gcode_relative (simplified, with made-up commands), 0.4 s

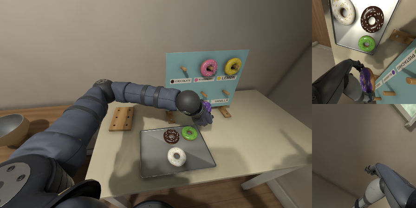R 473 -429 471, 100 2 -1, 2 -100 -3, 96, tips 15 -12 123, 21 106 124, 4 106 125, -13 107 122, -28 104 102. L 554 -16 163, 94 -22 -24, 31 35 89, 71, tips 15 -4 125, 24 -91 125, 7 -89 126, -10 -41 61, -21 -40 55. Head 24 42. Camera 127 34 534, 68 30 -67, 41 -91 0

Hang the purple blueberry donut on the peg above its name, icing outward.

T2 G91 G1 X64.5 Y-19.4 Z8.6 A1.7 B-11.9 C5.0 S55.9
